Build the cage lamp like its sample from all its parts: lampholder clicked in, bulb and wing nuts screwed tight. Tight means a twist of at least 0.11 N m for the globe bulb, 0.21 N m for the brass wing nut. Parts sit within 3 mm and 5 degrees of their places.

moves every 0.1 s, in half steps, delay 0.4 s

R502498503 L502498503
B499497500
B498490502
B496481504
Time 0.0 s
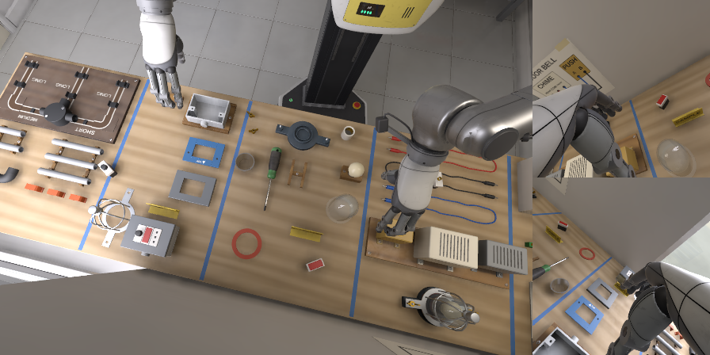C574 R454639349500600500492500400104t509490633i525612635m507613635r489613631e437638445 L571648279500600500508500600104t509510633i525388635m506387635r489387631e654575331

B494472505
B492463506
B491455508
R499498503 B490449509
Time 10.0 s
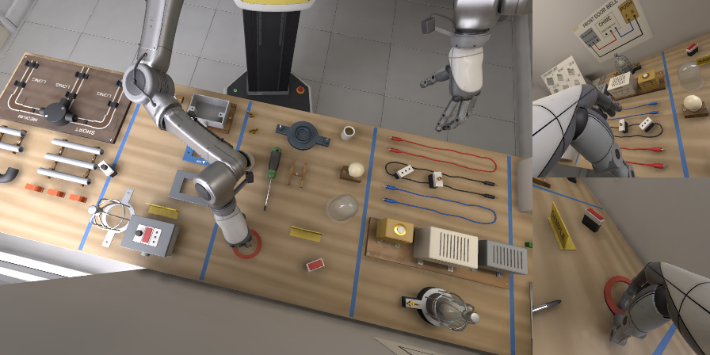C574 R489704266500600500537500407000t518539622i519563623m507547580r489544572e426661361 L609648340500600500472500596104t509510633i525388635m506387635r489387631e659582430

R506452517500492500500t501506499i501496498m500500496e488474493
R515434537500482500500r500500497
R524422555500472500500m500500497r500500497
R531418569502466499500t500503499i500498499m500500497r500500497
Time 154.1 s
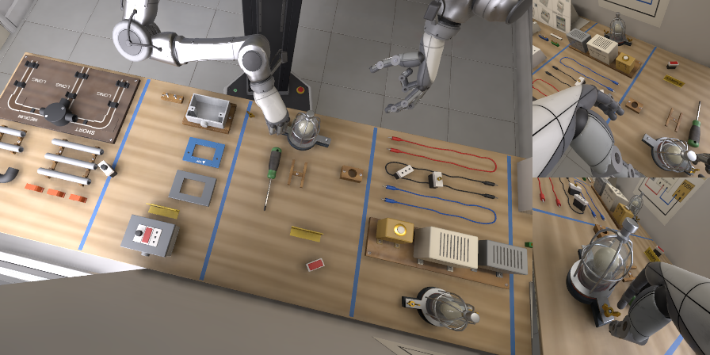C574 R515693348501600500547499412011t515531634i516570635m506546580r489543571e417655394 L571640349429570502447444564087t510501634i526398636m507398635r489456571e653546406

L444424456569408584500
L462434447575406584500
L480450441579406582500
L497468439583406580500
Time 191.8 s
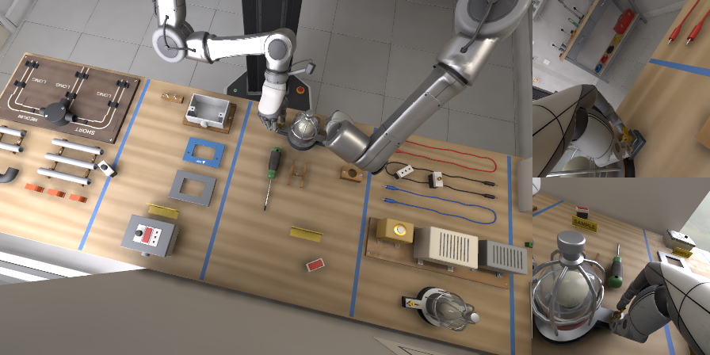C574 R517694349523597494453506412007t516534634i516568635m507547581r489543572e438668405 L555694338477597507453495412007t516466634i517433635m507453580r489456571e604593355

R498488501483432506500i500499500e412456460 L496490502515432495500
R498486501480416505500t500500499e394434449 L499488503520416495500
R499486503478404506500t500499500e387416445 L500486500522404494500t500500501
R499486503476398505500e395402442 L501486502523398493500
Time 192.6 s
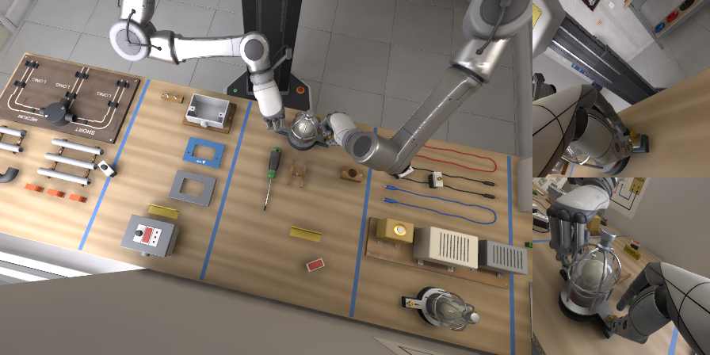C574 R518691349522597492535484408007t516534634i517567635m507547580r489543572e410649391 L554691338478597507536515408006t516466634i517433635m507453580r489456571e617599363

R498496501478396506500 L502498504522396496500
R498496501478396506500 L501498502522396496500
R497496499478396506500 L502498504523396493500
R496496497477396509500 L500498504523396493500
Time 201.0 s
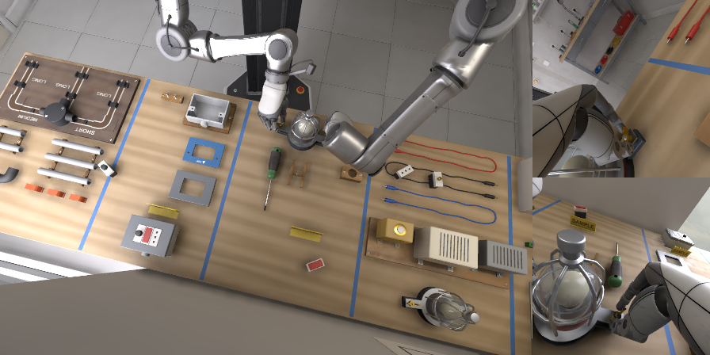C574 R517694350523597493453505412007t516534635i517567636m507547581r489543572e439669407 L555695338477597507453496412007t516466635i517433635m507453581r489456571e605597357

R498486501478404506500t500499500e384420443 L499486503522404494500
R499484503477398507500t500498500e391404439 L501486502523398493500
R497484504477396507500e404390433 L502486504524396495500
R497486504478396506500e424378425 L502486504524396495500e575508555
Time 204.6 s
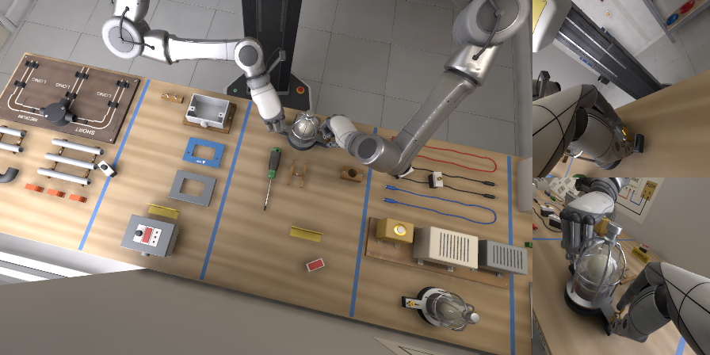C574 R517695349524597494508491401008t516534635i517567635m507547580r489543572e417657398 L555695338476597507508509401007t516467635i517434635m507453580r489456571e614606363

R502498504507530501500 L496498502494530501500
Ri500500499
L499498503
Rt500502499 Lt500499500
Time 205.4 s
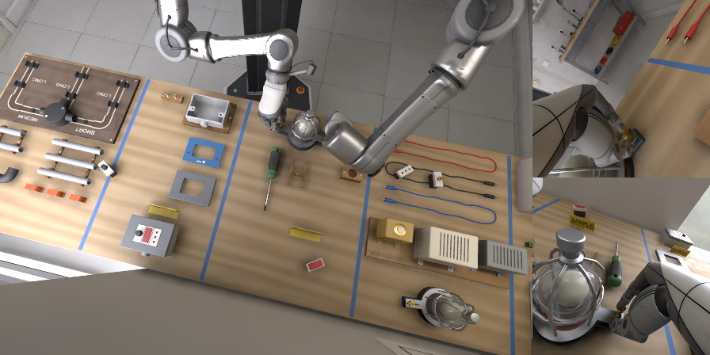C574 R517695350523597493451505413007t516535634i517567635m507547581r489543572e439668406 L555695338477597508452495413008t516467634i517433635m507453581r489456571e606600357

hold
Rt500501500
Lt501497499
hold
R498496501496488500500 L499496503502490499500
R498494501492468502500 L499494503505468497500
R498492501487444504500t500501500e425466465 L499490503512444497500t501497500e517514512
R498488501482424504500e400446453 L499488503518424496500
R498486501478410506500e386428448 L500486500522410494500t500500501
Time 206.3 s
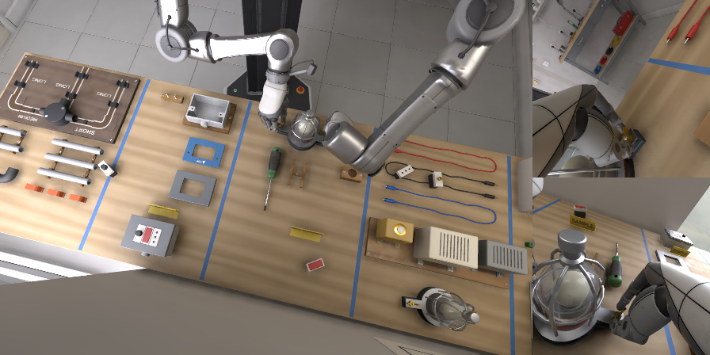C574 R518694350523597493452505412007t516534634i517567635m507547581r489543572e438668406 L555695338477597508453496412008t516467634i517433635m507453581r489456571e606600358

R497486504477400507500t500499500e388412443 L500484500523402493500t500502500
R497486504477396507500e397396438 L501486502523396493500
R497486504478396506500e416384431 L502486504523396493500
R497488504478396506500e440374425 L501488502524396495500
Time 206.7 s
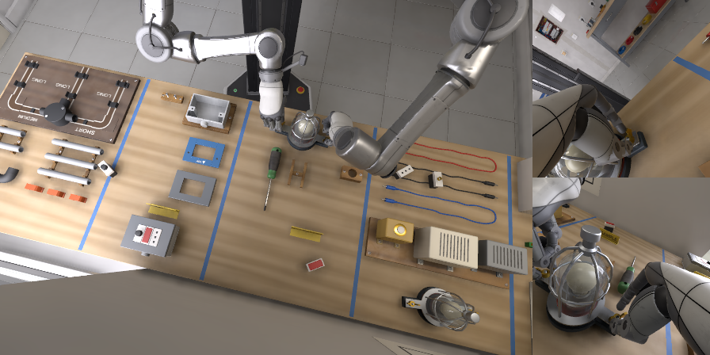C574 R518693349522597492497493400006t516535634i517567635m507547581r489543572e419657397 L555693338477597507497507400005t516464634i517433635m507453581r489456571e613603362

R498494501478396506500e469364413 L501494502522396496500
R498496501478396506500 L501498502522396494500
R498496501478396506500 L501498502523396493500
R497496499478396506500 L501498502523396493500
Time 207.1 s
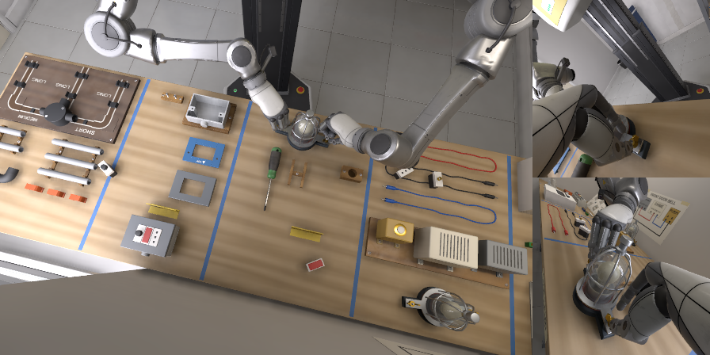C574 R518690350522597492567479429007t516534634i517567635m507547581r489543572e402634382 L555690338478597508567521429007t516466634i517433635m507453581r489456571e629606373

R496496497478396506500 L501498502522396494500
R495498498477396509500e632368419 L500498504522396494500
R495498498477396511500 L497498504522394494500
R495504498478400510500t500500501 L496500502522398494500e480432459
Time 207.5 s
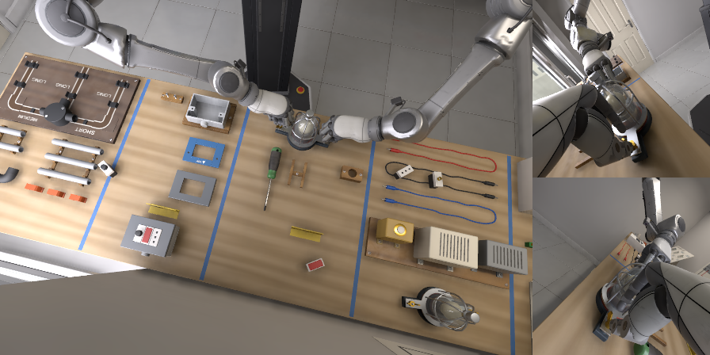C574 R518690350523597491597477502007t516534634i517567635m507547581r489543572e408603361 L555690338478597509598522501007t516466634i517433635m507453581r489456571e643604386

R496508497480406510500t500499501 L496504500519406493500
R497512499482420509500e598490486 L499512503516420492500
R498516501486438507500e562516495 L503516505514438491500
R498516501494470505500e527522500 L500514504506472495500
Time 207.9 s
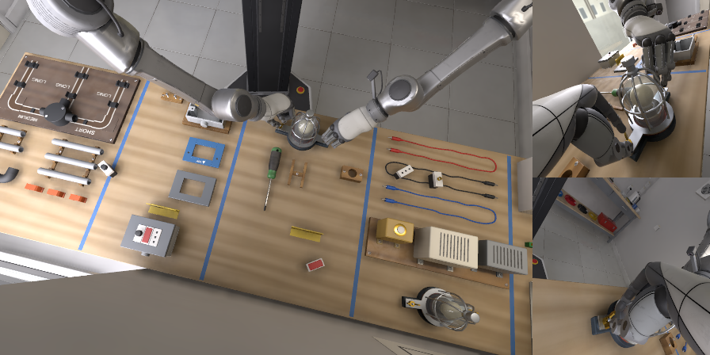C574 R518690350524597491568489572007t516534634i517567635m507547581r489543572e435580348 L555690338476597508568510573007t516466634i517433635m507453581r489456571e645592384

R497512504504512503500e492526502 L495510503495516498500
R497508504510548497500e452530505 L495508503486552502500
R499504503515572495500e419538512 L496502502480576505500
R498498501521586492500 L498498501477592507500
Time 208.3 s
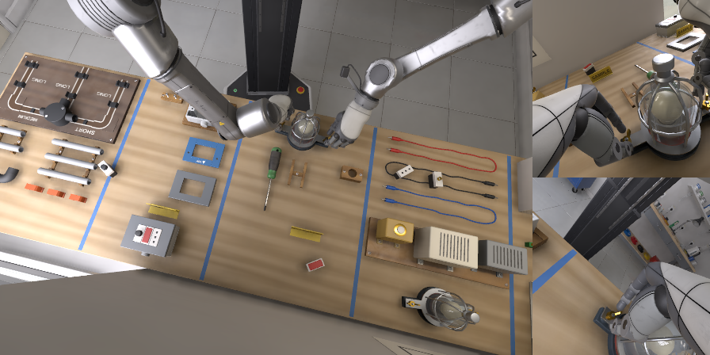C574 R518693349524597493522502597007t516534635i517567635m507547581r489543572e448580346 L555693338476597508522497598007t516466634i517433635m507453581r489456571e639590378

R498498501523592491500 L500498504477600507500
R498498501523596491500 L504498505477604507500
R498498501521598492500 L504500503476604509500
R498498501520598490500 L501498502476604509500i500502500
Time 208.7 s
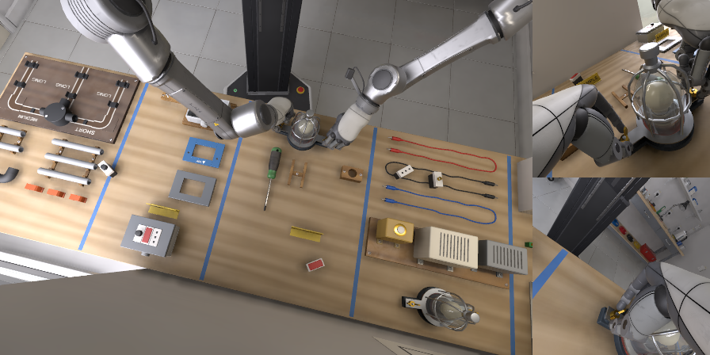C574 R518695350522597493558493581008t516534635i517567635m507547581r489543572e433588349 L554695338477597507560509580007t516466634i517433635m507453581r489456571e645598386

R499498503522598490500t500501499 L498498501476604509500i500503500
R498502501523598491500t501503499 L498498501477604507500t500500501e430508427
R498502501522598494500 L498498501477604507500i501504499
R499498503521598492500 L498498501477606507500
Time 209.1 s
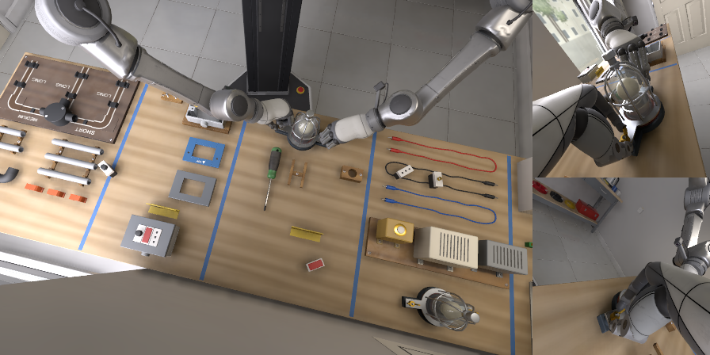C574 R518694350522597493596480521008t516533635i517567635m507547580r489543572e410604360 L555695338477597507597522513008t516466634i516431636m507453581r489456571e642612388

R499498503521600492500 L499498503476606505500
R499498503519596493500t501503499e545614580 L499498503476604505500
R501498502517590494500 L498498501476604505500i500502499
R501498502515578495500e567576548 L500498500476602505500t500500499
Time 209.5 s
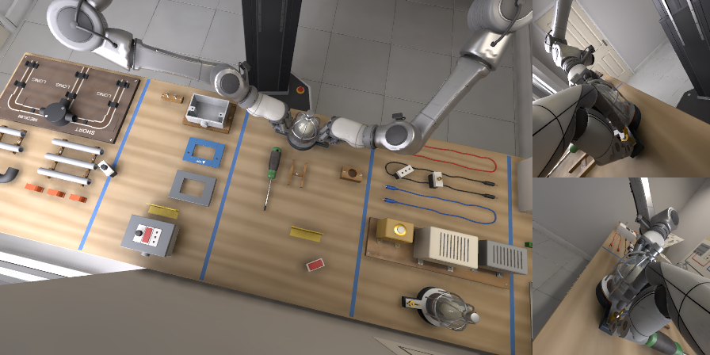C574 R518695349523597494583478449008t516533634i517567635m507547580r489543572e401633381 L555695338476597507575523438007t516466635i517432636m507453580r489456571e627613374

R501498502512560497500 L498498501478596504500
R501498502506538499500 L498496501482582504500t500499499
R500498504503518501500 L498496501486564502500i499500500
Rt500503500 L498496501489542501500
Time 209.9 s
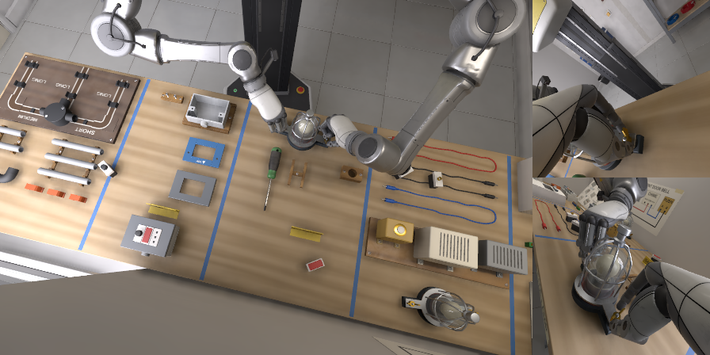C574 R517695349524597494531486406008t516534634i517568635m507547580r489543572e412654396 L555695338476597507508509401006t516466635i517434635m507453580r489456571e613607363

R501498502i499499500
Li499499501
Rt500502500 L499498503500502500500
Ri500498500
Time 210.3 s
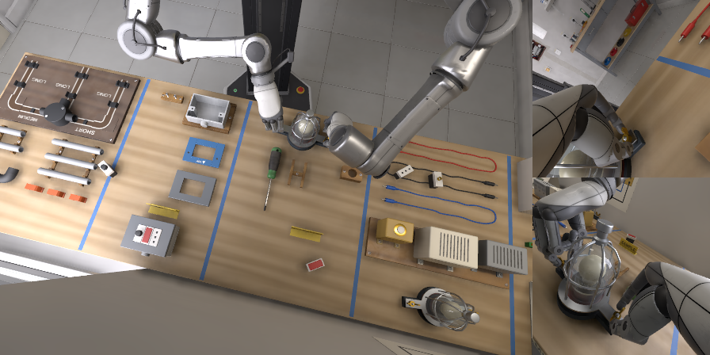C574 R517695350523597493507491401007t516534634i517568635m507547580r489543572e418659399 L555695338477597507455496411007t516467634i517434635m507453580r489456571e607602359

Li500500499
L499496503502490499500
L499494503505472497500t500499500
Rt500501500 L499486503510458497500
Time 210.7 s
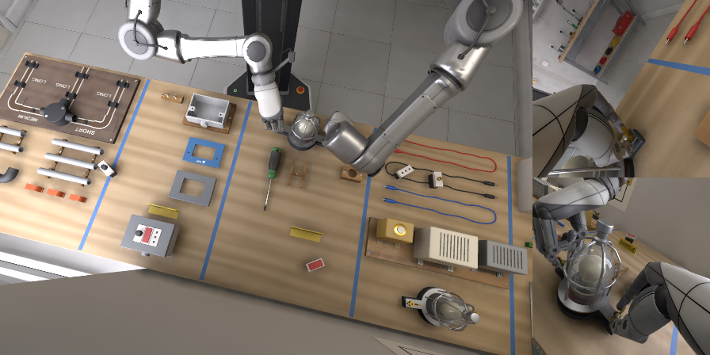C574 R517695350523597493507491401007t516534634i516568636m507547580r489543572e418659399 L555695338477597508451495413007t516466634i516433636m507453581r489456571e607602358

L501480502510454497500t500499500
L505478502508468498500t499505500i499495500
L513480498503492501500t499508500i500491500
Ri500499499 L514486498498508501500t499510500i500490500
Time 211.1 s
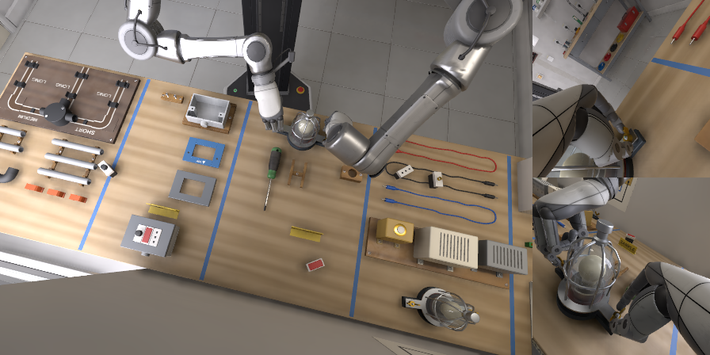C574 R517695350523597493507491401007t516535634i516567636m507547580r489543572e418659399 L555694338477597507463498407007t516466634i517433635m507453581r489456571e609603360

L513494498496512502500
L508500498496512502500
Rt500501499 L504502500497512499500
L499508503497508499500
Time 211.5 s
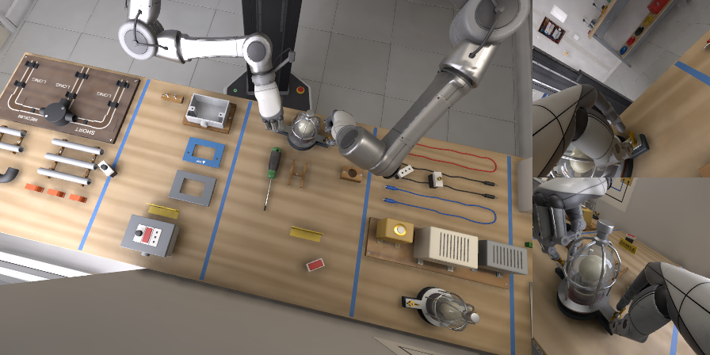C574 R517695350523597493507491401007t516534635i517567636m507547580r489543572e418659399 L557690337477597507479503402015t515471634i516427635m507453581r489456571e612602361

Ri499500500 L495518504498504501500
L494526505
L491532504
L491532504e478518495
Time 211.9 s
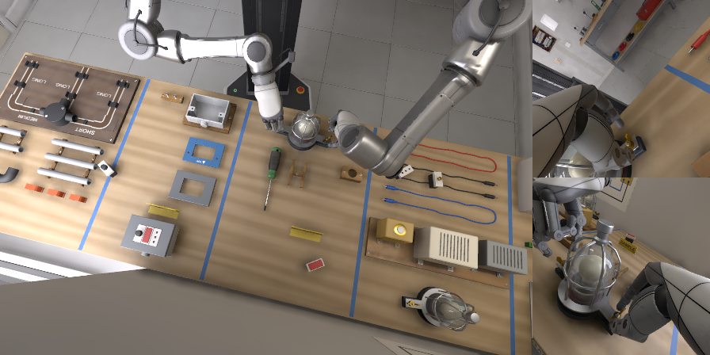C574 R517695350523597493507491401007t516534634i517566635m507547581r489543572e418659399 L558690337477597507471500404022t514476634i517423635m507453581r489456571e612602361

Rt500501500i499500500 L493528503
L495520503
L499514503
L502508504t501496500i500502500
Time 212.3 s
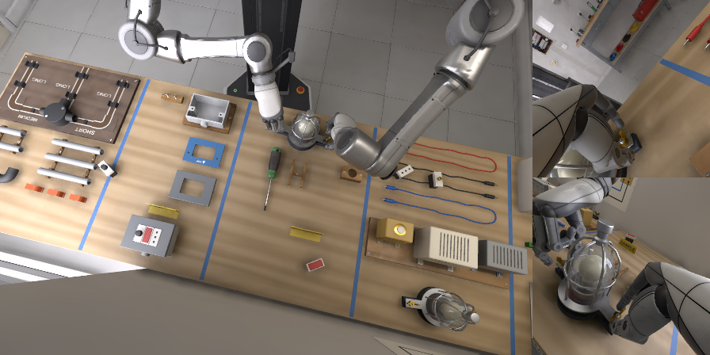C574 R517695350523597493507491401007t516534634i517567635m507547581r489543572e418659399 L557697337477597507470500405022t514476634i517423635m507453581r489456571e609606360

Ri499501500 Lt501495500i500503500
L501502502t501495500
Lt501496500i500503500
Lt500501500i500503500
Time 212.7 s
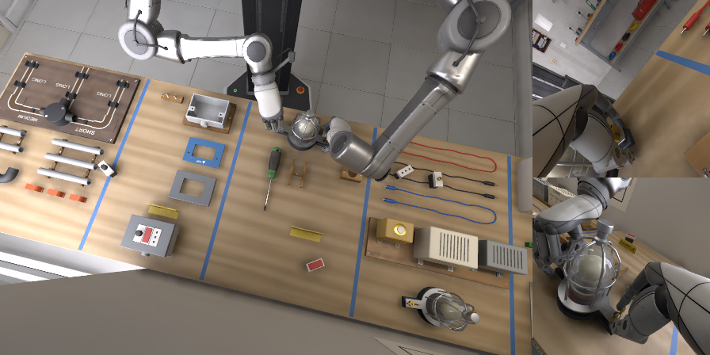C574 R517695350523597493507491401007t516534634i517567635m507547581r489543572e418659399 L556701337477597507470500405022t514476634i517423635m507453580r489456571e607608360

hold
Li500503500
Li499503500
Li499503500
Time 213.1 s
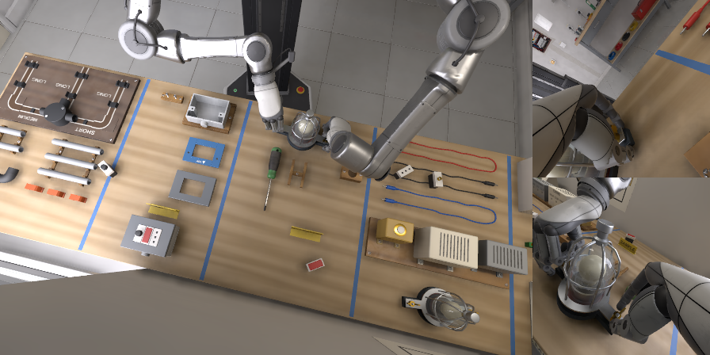C574 R517695350523597493507491401007t516534634i516567635m507547581r489543572e418659399 L556701338477597507470500405016t515471634i517426635m507453579r489456571e607608360

Li500503500
Li500504500
Lt500495499i500504499m500500501
Rt500500501i500499500 Lt502481495i503517494m500500498r500500498
Lt504466488i506531486m500500497r500500497
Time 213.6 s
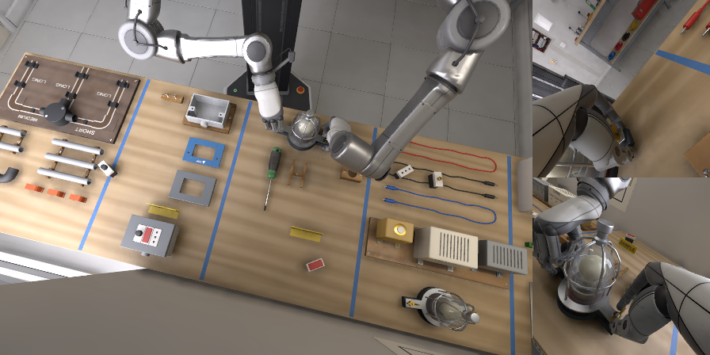C574 R517695350523597493507491401007t516534634i516567635m507547581r489543572e418659399 L556701338477597507470500405015t515473634i516430635m507453579r489456571e607608360

Lt505457480i508540478m500500497r500500497
Lt505458481i508539479m500500497r500500497
Lt505458480i508540478m500500497r500500497
Rt500501499 Lt505459480m500500497r500500497
Lt505459480m500500497r500499497
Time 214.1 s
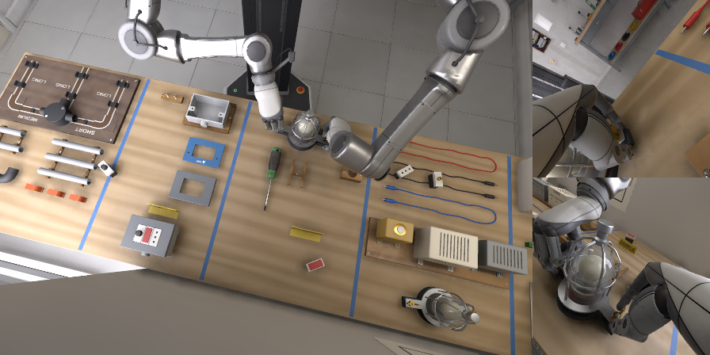C574 R517695350523597493507491401007t516534635i517567636m507547581r489543572e418659399 L556701338477597507470500405011t515469633i517432635m507453577r489456568e607608360

Ri499500500 Lt505459481i508541478m500500497r500499497
Lt505459481m500500497r500499497
Ri500501500 Lt505459481m500500497r500499497
Lt505459481m500500497
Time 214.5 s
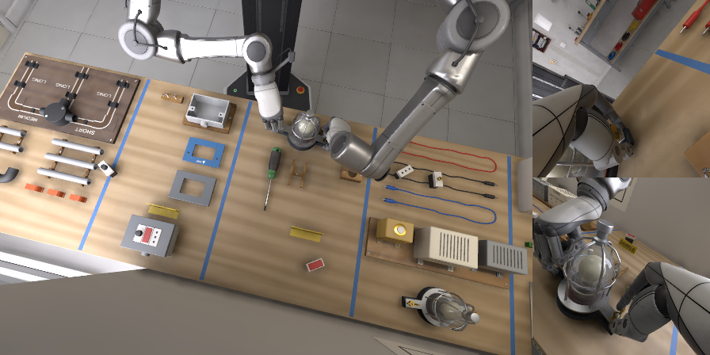C574 R517695350523597493507491401007t516534635i517567636m507547581r489543572e418659399 L556701337476597507470500405010t516468633i517431635m507452573r489456565e607608360

R500498500502508499500t501504499i501495499m500500499r500500499 Lt505459480m500499498r500499498
R500498500505520497500t501509498i501491498m500500497r500500497 Lt505459480r500499499
R501498502508536498500t501509498m500500496e544524512 Lt505459481m500499499
R501498502512552497500t501508498i501493498r500500497 Lt505459481
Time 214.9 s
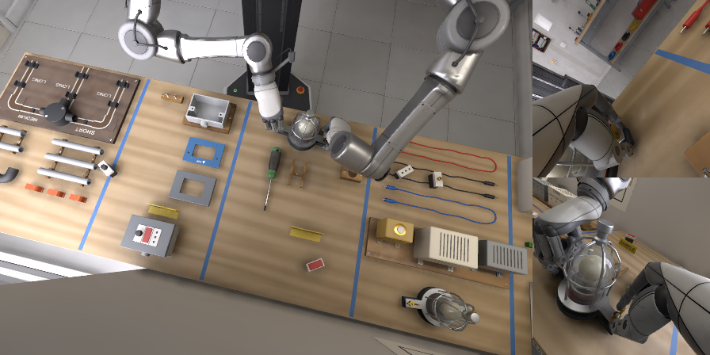C574 R517695350523597493507491401007t516534634i517567636m507547581r489543572e418659399 L556701337476597507470500405010t515469633i517432635m507452569r489455561e607608360

R503498501513562496500t500507498m500500497r500500497 Lt505459481
R503498501514564498500t500506498i500496499m500500497r500500497e589534524 Lt505459481
R501498502513556498500t500505499i500498500m500500497r500500497 Lt505459480
R501498502510544497500t500504499i500499500m500500497r500501497 Lt505459480
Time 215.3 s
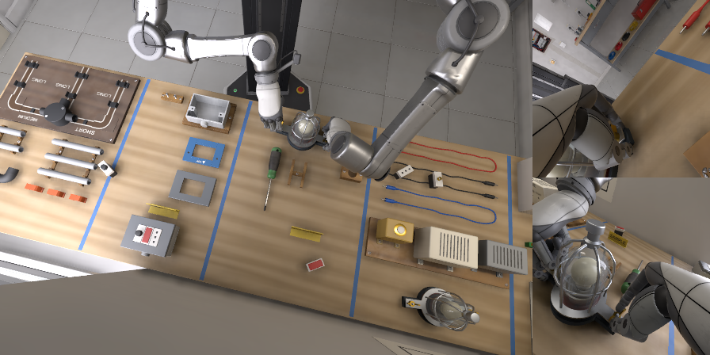C574 R517695349524597493482497402003t516536634i517562635m507547577r489543569e427664403 L556701337477597507470500405011t515469633i517431635m507451568r489454560e607608360

R501498502506528499500t500503499 Lt505459480
Ri500501500m500500499r500501500 Lt505459481
Rt500502500m500500502r500500502 Lt504459480
Rt500501500r500500503 Lt504459480
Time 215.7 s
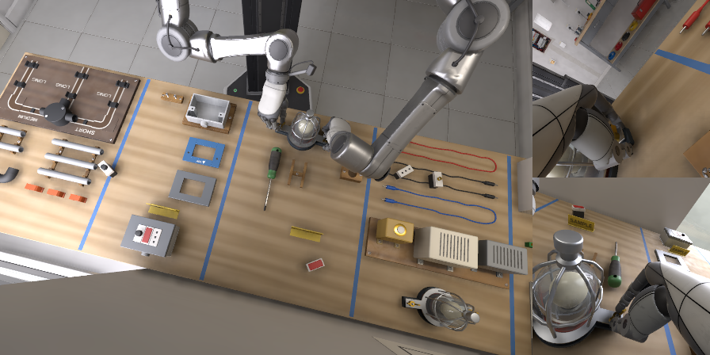C574 R517695349523597493444507417003t516536634i517562635m507548574r489544565e443670408 L556701337476597507470500405011t515469633i517431635m507451568r489454560e607608360

Rm500499503r500500503 Lt504459480
R501496502497490499500m500500501r500500501 Lt504459480
R501494502492470502500t500500499m500500498r500500498e457486479 Lt504459480
R500492500487446504500m500500498 Lt504459480
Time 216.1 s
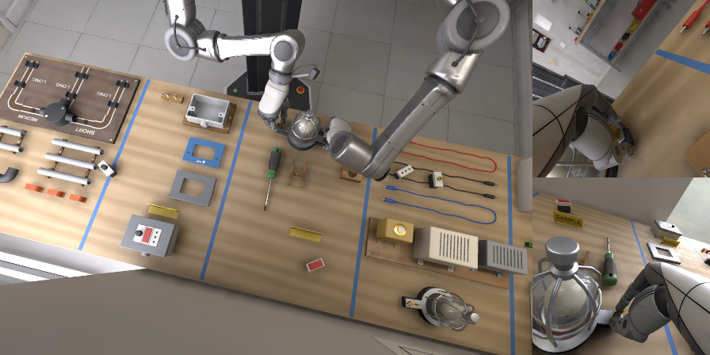C574 R517695350523597493440508420004t516536634i517563635m507548574r489544566e445670409 L556701337476597507470500405011t515469633i517432635m507451568r489454560e607608360

R498490501483426506500t500499500i500501500m500500498 Lt504459480
R498486501480412505500t500498500i500502500e385442453 Lt504459481
R499486503478404506500i500503500m500500502r500499503e378424443 Lt504459481
R497486504478400506500t500499500i499503500m499500505r500499505e386410442 Lt504459480
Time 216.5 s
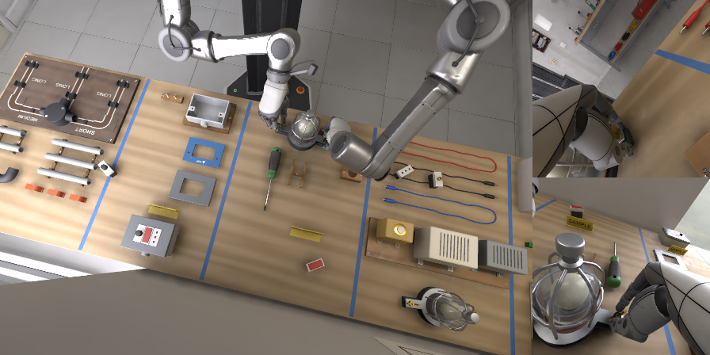C574 R518694349523597492459502409004t516536634i517563635m507547574r489544565e436668405 L556701337476597507470500405011t515469633i517431635m507451568r489454560e607608360

R497486504478400506500m499500506r500499505e398398440 Lt504459480
R499486503478400504500m500499504r500500503e417388433 Lt504459480
R499492503478400504500m500500502r500500502e440378425 Lt504459480
R498496501478398506500m500500501 Lt504459480
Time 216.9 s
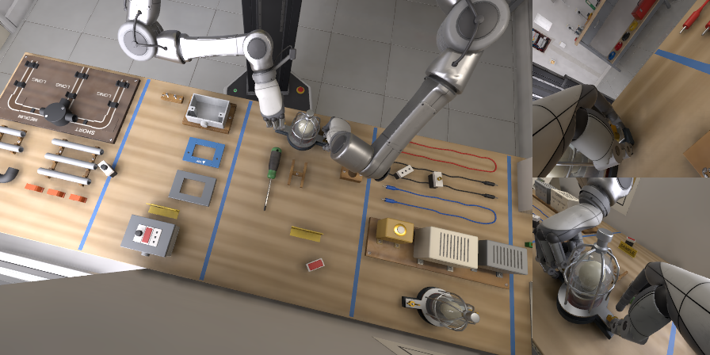C574 R518691349522597492528486405007t516534634i517566635m507547575r489543567e413653394 L556701337477597507470500405011t515469633i517431635m507451568r489454560e607608360

R498496501478398506500 Lt504459480
R500496500478400506500m500500501 Lt504459481
R500496500478400506500 Lt504459481
R499496498479400508500 Lt504459481
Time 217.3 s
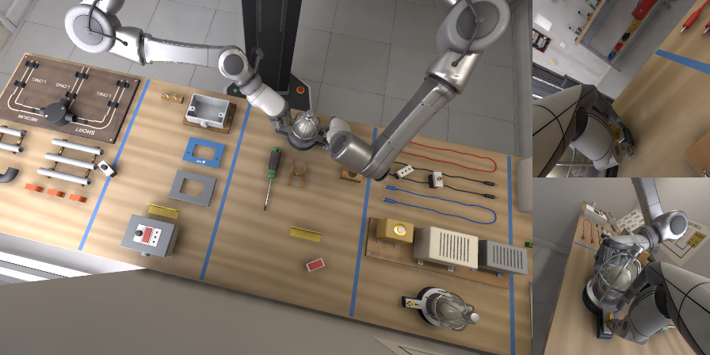C574 R518690350522597492585477453007t516534634i517567635m507547579r489543571e400628378 L556701337477597507470500405011t515469633i517431635m507451568r489454560e607608360

R496496497480402509500e630360415 Lt504459480
R496498497478402510500 Lt504459481
R498500501478400510500 Lt504459481
R500502500478402510500 Lt504459481
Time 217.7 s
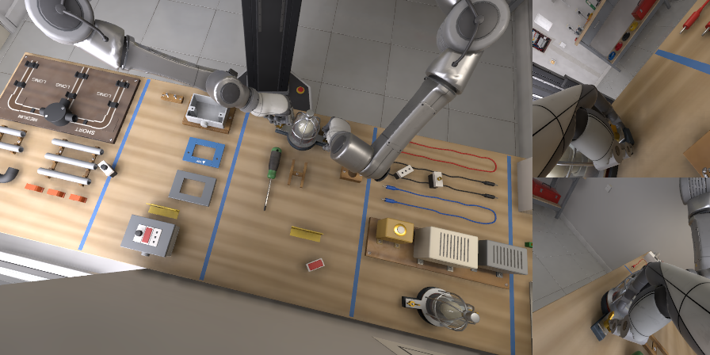C574 R518690350524597491594479528007t516534634i517567635m507547580r489543571e413596356 L556701337477597507470500405011t516468633i517431635m507451568r489454560e607608360

R500508500478408510500e618472483 Lt504459481
R501512502482422509500e583504493 Lt504459480
R499516503486438507500e552524497 Lt504459480
R498516501t500501500i500498500e524528500 Lt504459480
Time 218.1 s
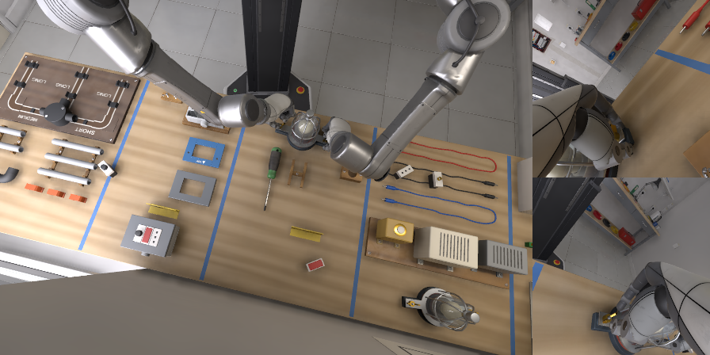C574 R518690349524597492551494586007t516534634i517567635m507547580r489543571e440578347 L556701337477597507470500405011t515468633i517431635m507451568r489454560e607608360

R498512501503506501500t500506499i501494499m500500499e494528501 Lt504459480
R499508503509536500500t500500501i500500501m499500500e466528503 Lt504459481
R497504504514556498500t500502500i500497500e443534505 Lt504459481
R498500501515566495500t500504499i501495499m500500498r500500499 Lt504459480
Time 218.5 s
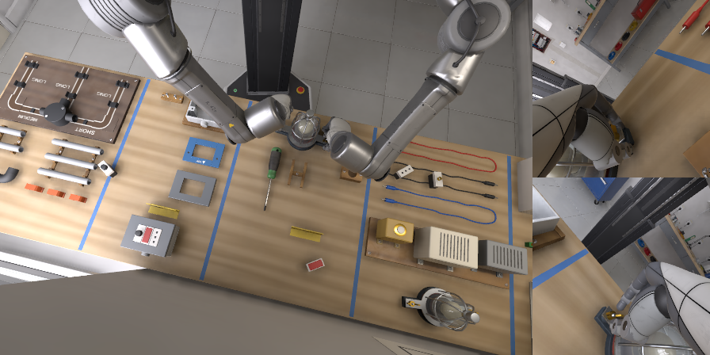C574 R518693349524597492510505599007t516534634i517567635m507547580r489543571e451580346 L556701337476597507470500405011t515468633i517431635m507451568r489454560e607608360

R499498503516572492500t500499500i500500499m501500500r500500501 Lt504459480
R499498503516574492500i500501500m500500501 Lt504459480
R498500501517576494500i499502501r500500501 Lt504459480
R500498500517574494500i499502501 Lt504459480
